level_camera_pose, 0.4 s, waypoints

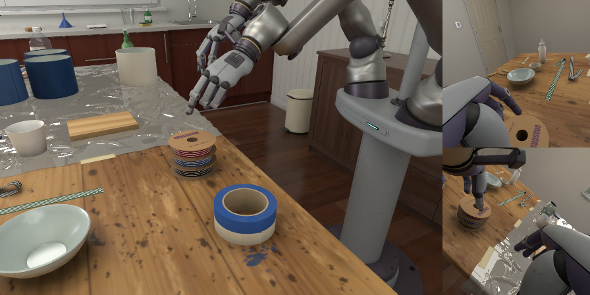R 7 193 907, 0 100 0, -84 0 -54, 106, tips 16 -12 136, 28 115 137, 5 116 138, -18 116 134. L -49 232 670, -46 89 6, 35 12 93, 32, tips 16 -14 137, 26 -88 138, 5 -36 98, -11 -31 88. Camera 378, 0 45 89, 100 1 0
R502548477500600500416500446106t500500500i500500500m500500500r500500500 L488558418454589506535512593032t500500500i500500500m500500500r500500500

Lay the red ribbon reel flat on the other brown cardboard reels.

L490549421454589506535512593032m500500499
